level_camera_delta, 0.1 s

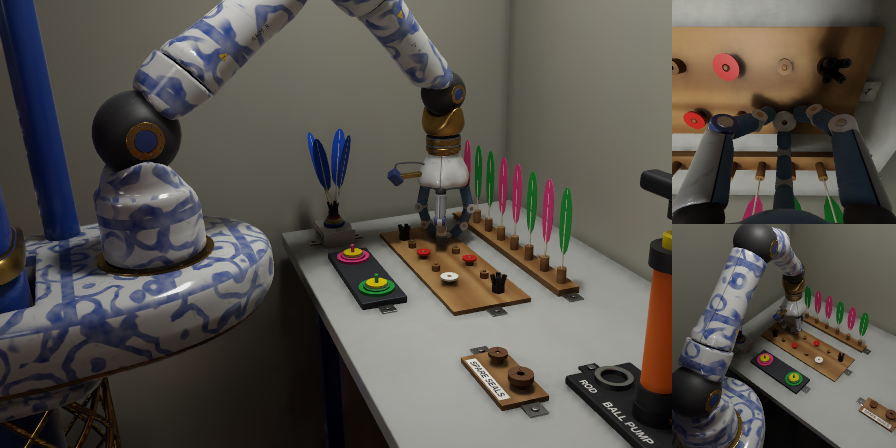R 168 448 1138, 0 100 -1, 26 1 97, 24, tips 0 -20 147, 18 10 147, -17 10 146. Base. Camera 475, -2 35 94, 100 6 0

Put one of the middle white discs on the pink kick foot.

R500493500500500500485t500503499i496497498m503498499 B500500500
